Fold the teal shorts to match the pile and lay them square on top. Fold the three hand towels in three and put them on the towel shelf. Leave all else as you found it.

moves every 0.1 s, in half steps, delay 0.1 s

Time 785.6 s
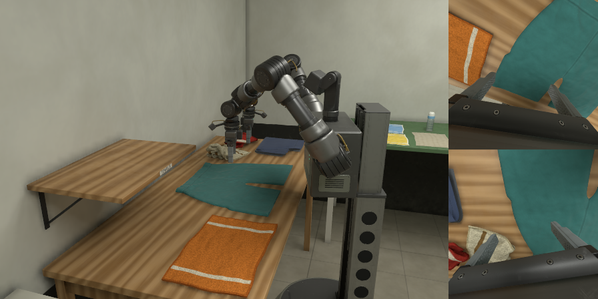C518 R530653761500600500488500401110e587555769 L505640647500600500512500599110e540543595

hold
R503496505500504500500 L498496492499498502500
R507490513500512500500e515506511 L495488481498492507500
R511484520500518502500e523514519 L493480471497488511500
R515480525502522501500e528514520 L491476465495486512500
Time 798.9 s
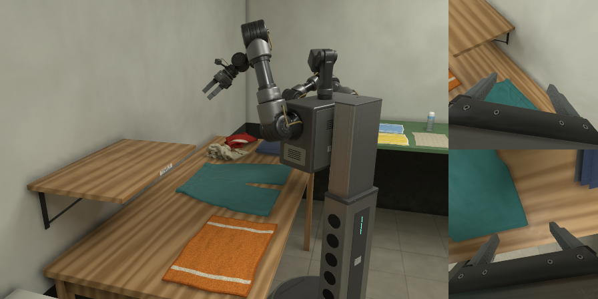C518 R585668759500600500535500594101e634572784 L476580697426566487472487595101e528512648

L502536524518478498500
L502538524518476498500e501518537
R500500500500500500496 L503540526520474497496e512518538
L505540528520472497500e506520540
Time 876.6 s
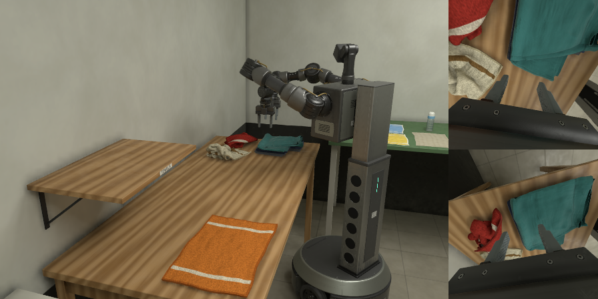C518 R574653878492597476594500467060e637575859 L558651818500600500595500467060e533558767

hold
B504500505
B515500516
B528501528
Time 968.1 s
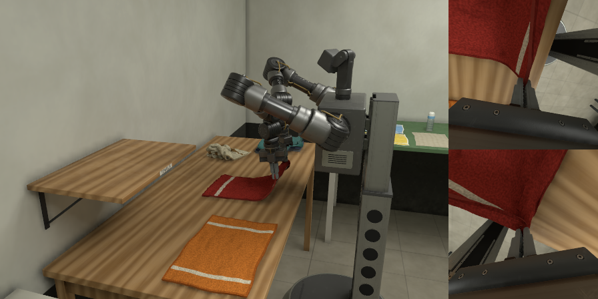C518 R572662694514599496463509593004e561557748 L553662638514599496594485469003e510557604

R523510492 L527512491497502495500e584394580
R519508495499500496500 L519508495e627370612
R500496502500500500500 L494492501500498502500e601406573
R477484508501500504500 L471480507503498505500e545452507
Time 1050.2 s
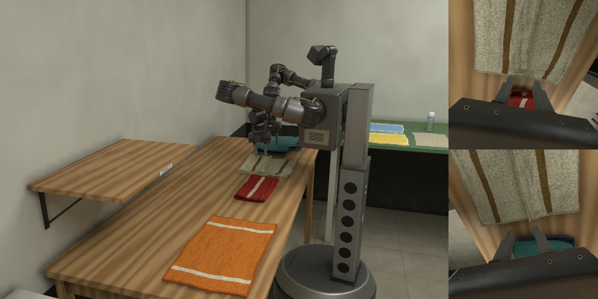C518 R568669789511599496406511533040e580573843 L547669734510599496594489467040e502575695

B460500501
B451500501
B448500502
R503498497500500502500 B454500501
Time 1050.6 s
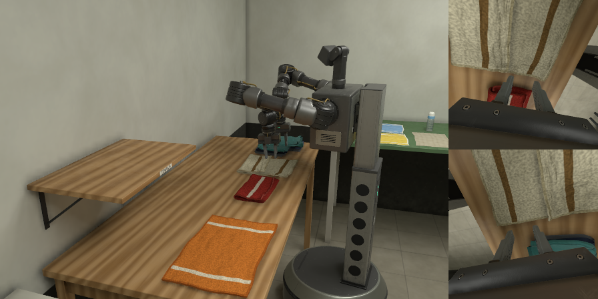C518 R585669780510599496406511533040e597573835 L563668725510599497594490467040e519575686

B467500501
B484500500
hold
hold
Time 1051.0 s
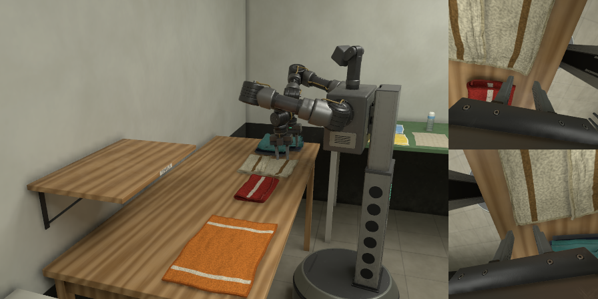C518 R593669775510599496406510533040e604573830 L571669721510599497594490467040e527575682

hold
R502498500
hold
hold
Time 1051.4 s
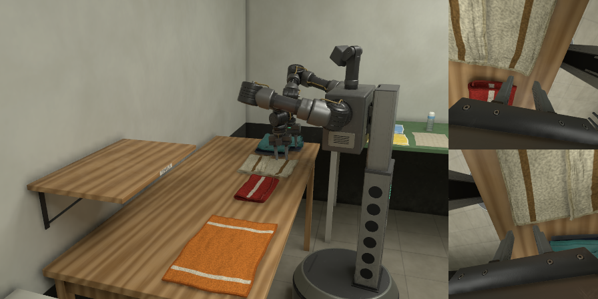C518 R593669776510599496406510533040e604573830 L571669721510599497594490467040e527575682

hold
R504520499501500504500 L502520500501502504500
R511538495504502507500 L508540498504502507500
R516550492504502509500 L512550497505502511500
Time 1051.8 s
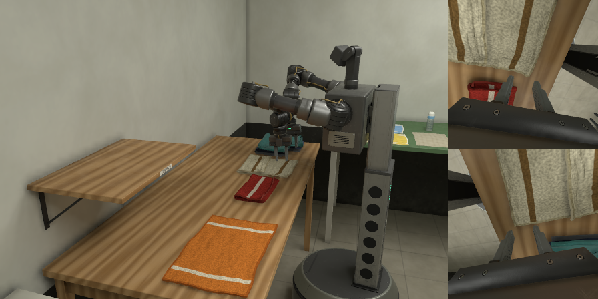C518 R594674775507600498406507534040e603576830 L572674721507600498594493466040e527578684

R515550492505502511500 L510550498503502512500
R515550494503502512500 L508550498502502510500
R515550494503502512500 L510550498504502509500
R515550494504504509500 L510548498505502511500
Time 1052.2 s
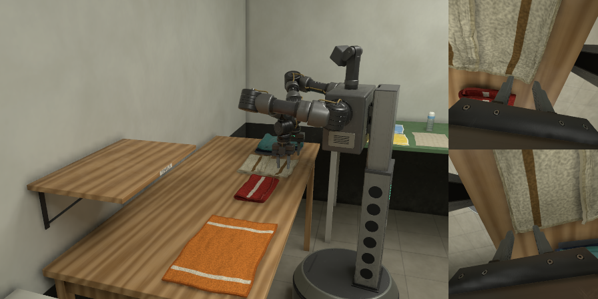C518 R596683774500600500406500535040e599585828 L573683721500600500594500465040e528587691

R515546494504502509500 L508546498505504511500
R509534496 L506534499
R504520499 L502520500
R500512500 L500512500
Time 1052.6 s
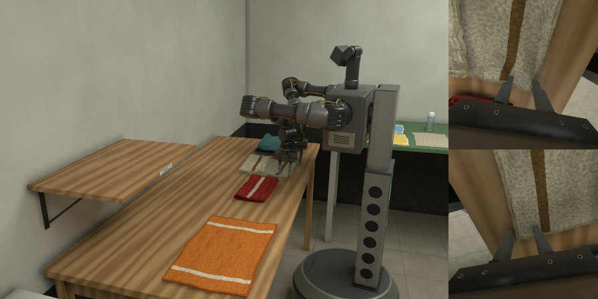C518 R598690773495600502407495536040e596592825 L574690721495600502593505463040e529594696

R500512500 L500512500
R500510500 L500510500
R500510500500500500492 L500510500500500500492
R498506500 L498508500
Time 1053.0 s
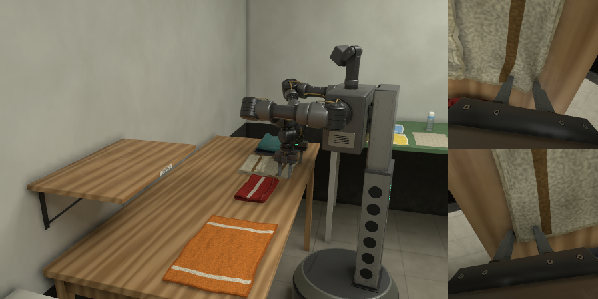C518 R598692773495600502407495536036e596595825 L574692721495600502593505463040e529596695

R496506501500500500490 L496508501500500500490
R494506501 L492508502500500500492
R494506501500500498492 L491508504500498502490
R493506504e500498498 L489508505
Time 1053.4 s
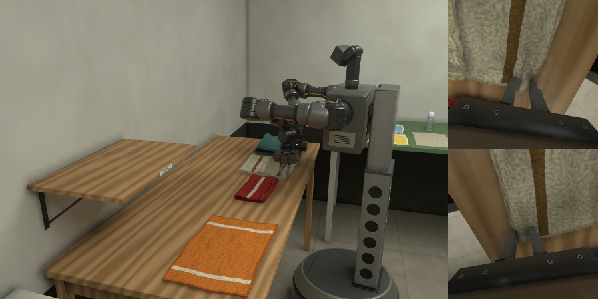C518 R597692774495600502407494536019e596595825 L574692721496600502593505464021e528596695

R495506503500500498493 L488508503500500502492
R493506504 L488508503
R494508501500500498495 L490508502500500500495
R493508504 L490508502
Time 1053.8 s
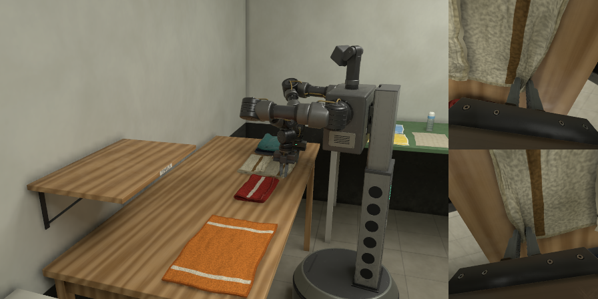C518 R597692774495600502407495536010e596593825 L573692721495600502593505463009e528596694

R491508504500500500495 L490508502
R489508505500502500495 L488508503
R491510504 L488508503
hold
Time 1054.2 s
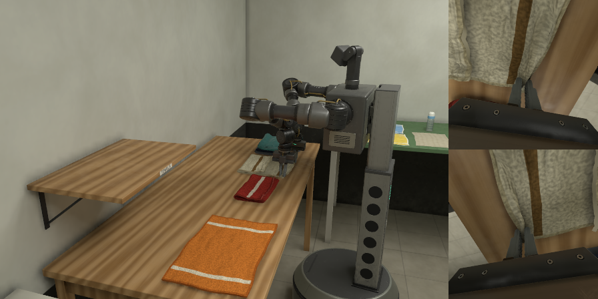C518 R595692774495600503407494537007e597593826 L572692722496600502593505463009e528596693

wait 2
R495508503 L494506501
R495494503 L492494502e506484509
R493480504499500502500 L493480504500500502500e503468505
R495470503500500502490 L495468503501500504500e506466507
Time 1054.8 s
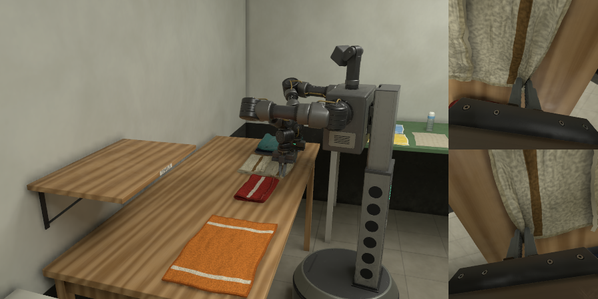C518 R595691775495600502407494537005e597591826 L571691722495600502593505464008e528593693

R497464503500500502500 L497460503501500504495e502462500
R490456502501500504500 L492456502501500504500
R483452504 L486452503501500504500
R476452510503500503500 L479452507501500504500
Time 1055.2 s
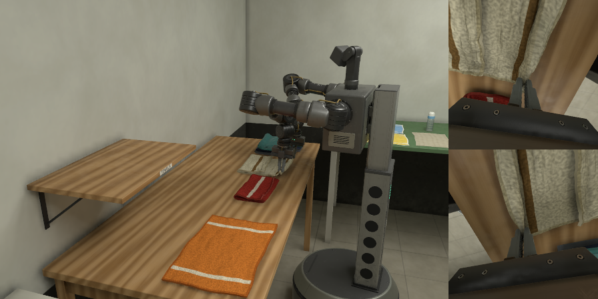C518 R593683775493600503407492537004e599583827 L569683723493600503593508464005e529585693

R470454512503500503500 L476454510501500504500
R464458513501500506500 L470460514501500504500e507446486
R460462514501500506500 L466462513501500504500e511440485
R457468517 L463468516503500505500e508450482
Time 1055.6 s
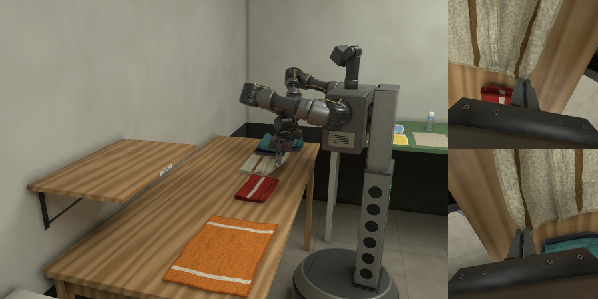C518 R587674778490599504408489537004e602576828 L564674725490599504593511464005e530574689

R453472520503500503500 L463472516
R451478519503500505500 L458478515501500504500
R449484519501500506500 L455482518501500506500
R447488520501500506500 L455488518501500506500
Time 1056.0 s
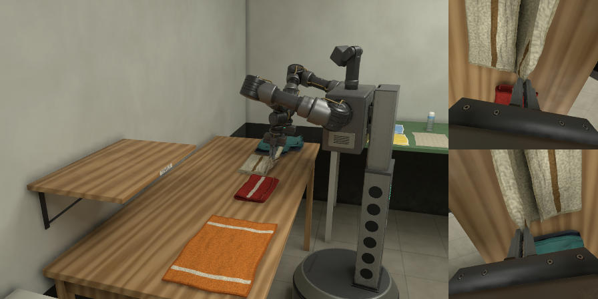C518 R576668782487599505408486536004e604572829 L555668728487599505592514464005e530569685

R446494522501500506500e500498500 L455494520501500506500
R448500522501500506500e497500497 L455500518501500506500
R450506521501500506500 L456506515503500505500
R452512521503500505500 L458512515503500505500
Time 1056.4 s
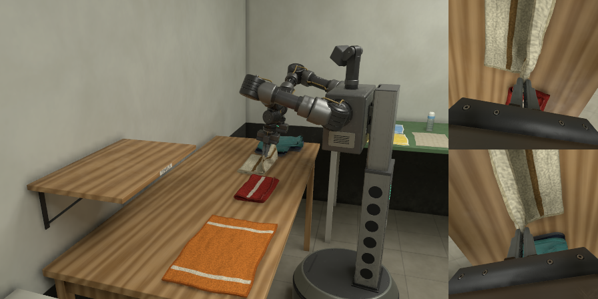C518 R566667786484599506408483536004e603573829 L547667732484599506592517464005e529569683

R451516519503500505500 L459516517
R454520516501500506500 L463520516501500506500
R459524517501500506500 L467526515
R465530515501500506500 L470530514503500505500
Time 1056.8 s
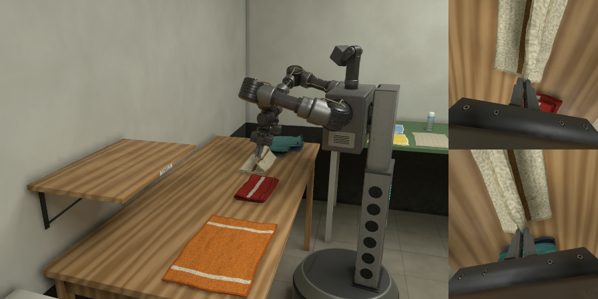C518 R557671789481598507409480536004e601577828 L539671735481598507591520464005e528574683

R470534512503500505500 L474532511503500505500
R475536508 L477536508503500505500
R479536507501500506500 L483538506501500506500
R487540505501500506500 L489540505501500506500
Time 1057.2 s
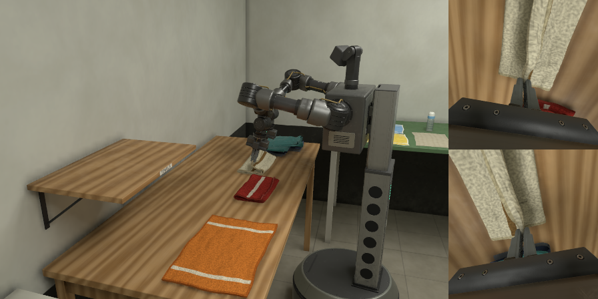C518 R550679792478597509410477536004e599583827 L533679737478597509590524465005e526580684

R493538504501500506500 L495538503
R496524501 L497524503
hold
L500500500
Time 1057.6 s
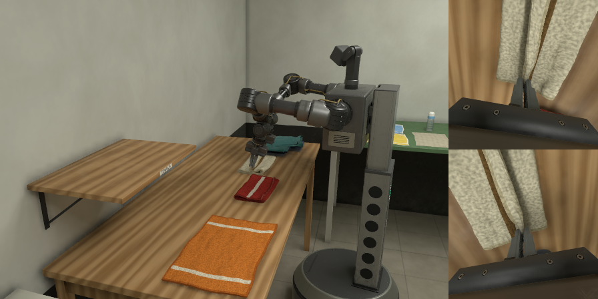C518 R549684793476597509410474536004e599587828 L532684738477597509590525464005e526584685

R502500500 L501500498500500502500
hold
L500500500
hold
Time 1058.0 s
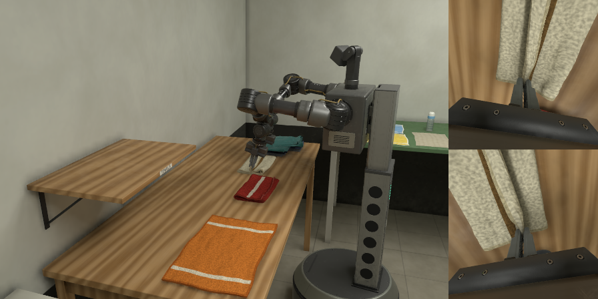C518 R549684793476597509410474536004e599587828 L532685738476597509590526465005e526585685

hold
hold
R490498502 L496498501
R483498506500498500510 L492496502502498500510
R481500505 L490498502
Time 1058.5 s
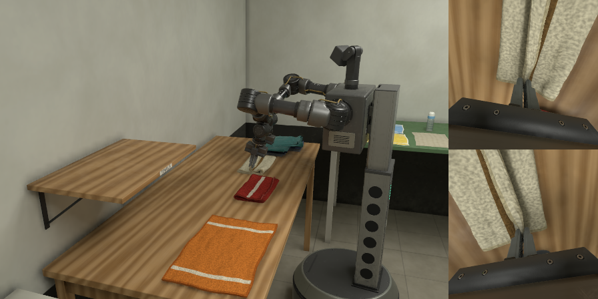C518 R547684793476597509410475535009e598587827 L531684738476597510590526465005e526584685

R484500504500500502526 L488500503500500502525
R486500503 L487500505
R489500505 L489498505
R493500504 L493500504
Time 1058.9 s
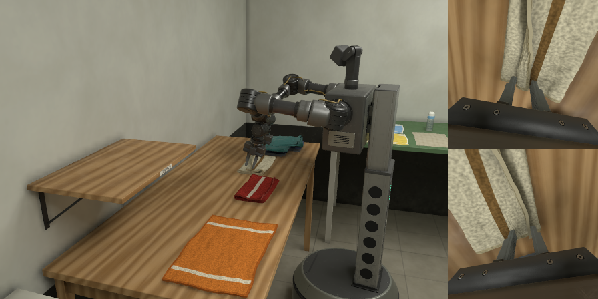C518 R544684794475596509410474535030e598588827 L529684739475596510590526465030e526585685

R494500501 L494500501
R488500503 L488500503
R481500507 L481500505
R475500508 L475502506
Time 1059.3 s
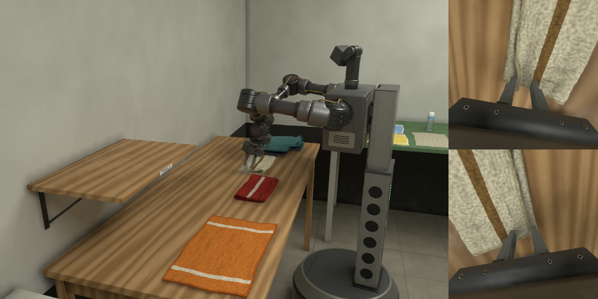C518 R542684795475596509410474535030e597588826 L527684739475596510590527465030e526585685

R475502508 L473502509
R475502508 L475502508
R475502508 L475502508
R475500508 L475502508
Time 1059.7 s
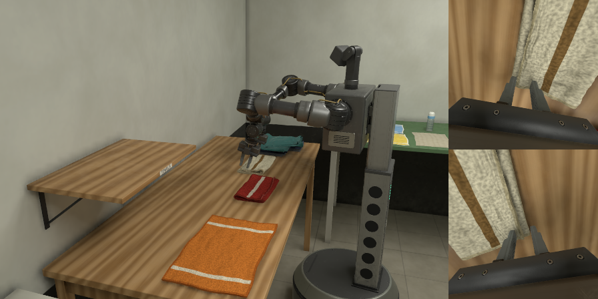C518 R537685797476596509410474535030e596589824 L521685741475596509590526465030e525586684

R477498506 L477498508
R486484503 L486484503
R496468501 L496466501
R502456500 L504456499
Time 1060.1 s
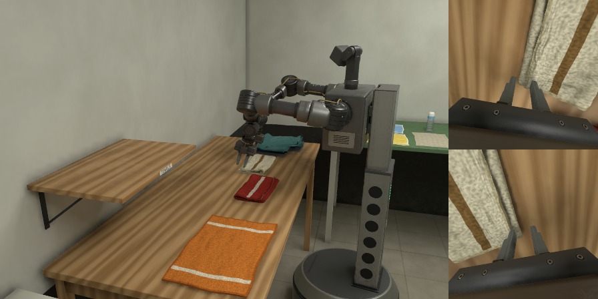C518 R534682798476597509410474535030e595587823 L518682742475596509590526465030e525584684

R504454499 L506454500
R504456499 L504456499
R502460500500502498500 L502460501500498498503
R505474503499514496500 L510474506501492498500
